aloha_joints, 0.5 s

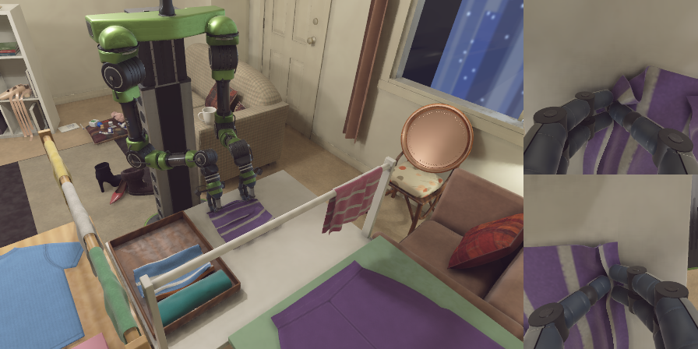R joints -32 -5 115 -22 -78 -146, 434 -48 19, -2 0 -100, -100 7 2, 0, tips 0 -9 147, 12 7 148, -12 7 148. L joints -20 -7 117 -14 -74 -159, 451 108 19, -3 0 -100, 100 2 -3, 0, tips 0 7 146, 12 -6 148, -12 -5 147. Torso joints 551. Base. Camera 1386 -563 1004, -63 50 -59, 60 80 5
[-0.356, -0.123, 2.045, -0.238, -1.291, -2.777, 0.00, 0.000, 0.007, 0.146, 0.012, -0.006, 0.148, -0.012, -0.005, 0.147, -0.552, -0.090, 2.010, -0.385, -1.361, -2.546, 0.00, 0.000, -0.009, 0.147, 0.012, 0.007, 0.148, -0.012, 0.007, 0.148, 0.551, 0.000, 0.000, 0.000]

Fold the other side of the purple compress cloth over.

[-0.330, -0.015, 2.043, -0.194, -1.470, -2.832, 0.00, 0.000, -0.003, 0.141, 0.012, 0.003, 0.144, -0.012, 0.003, 0.144, -0.500, 0.013, 2.010, -0.312, -1.517, -2.636, 0.00, 0.000, 0.004, 0.141, 0.012, -0.002, 0.144, -0.012, -0.002, 0.144, 0.551, 0.000, 0.000, 0.000]
